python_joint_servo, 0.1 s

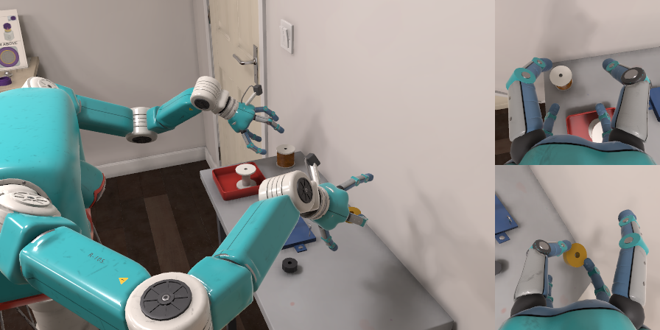R joints 63 73 -55 105 -119 44 -52, 615 -285 169, 76 30 -58, 35 -94 -2, 29, tips 0 -21 123, 76 0 122, 0 21 122, -76 0 122. L joints 50 30 -27 103 -155 83 -9, 616 167 128, 76 -15 -64, 31 -78 55, 94, tips 0 54 123, 54 0 123, 0 -54 123, -54 0 123. Torso joints 417. Base. Camera 211 -918 711, 26 82 -51, 95 -32 -4
right.servo_j([1.108, 1.269, -0.961, 1.835, -2.080, 0.760, -0.916])
right.gripper.move(0.029)
right.move_thumb(0.000, -0.021, 0.123)
right.move_index(0.076, 0.000, 0.122)
right.move_middle(0.000, 0.021, 0.122)
right.move_ring(-0.076, 0.000, 0.122)
left.servo_j([0.871, 0.528, -0.476, 1.800, -2.697, 1.451, -0.156])
left.gripper.move(0.094)
left.move_thumb(0.000, 0.054, 0.123)
left.move_index(0.054, 0.000, 0.123)
left.move_middle(0.000, -0.054, 0.123)
left.move_ring(-0.054, 0.000, 0.123)
torso.move(0.417)
base.move(0.000, 0.000, 0.000)

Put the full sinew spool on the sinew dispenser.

right.servo_j([1.109, 1.270, -0.960, 1.835, -2.078, 0.761, -0.917])
right.gripper.move(0.014)
right.move_thumb(0.000, -0.005, 0.115)
right.move_middle(0.000, -0.002, 0.111)
right.move_ring(-0.075, 0.000, 0.122)
left.servo_j([1.024, 0.569, -0.627, 1.558, -2.713, 1.353, 0.022])
left.move_middle(0.000, -0.055, 0.123)
left.move_ring(-0.055, 0.000, 0.123)
